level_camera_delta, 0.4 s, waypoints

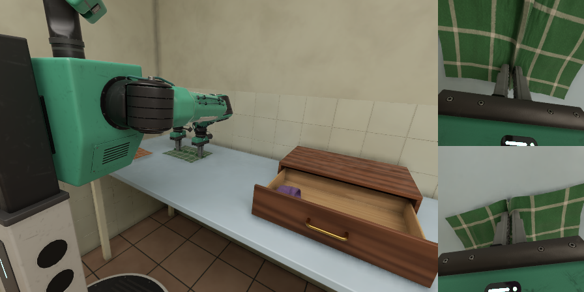R -98 449 1201, 0 100 0, -63 0 -78, 5. L -255 449 1305, 1 100 0, -51 0 -86, 9. Base. Camera 462, 1 31 95, 100 -4 0

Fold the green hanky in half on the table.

R503505502500500500502 L501505503500500500491 B500500500
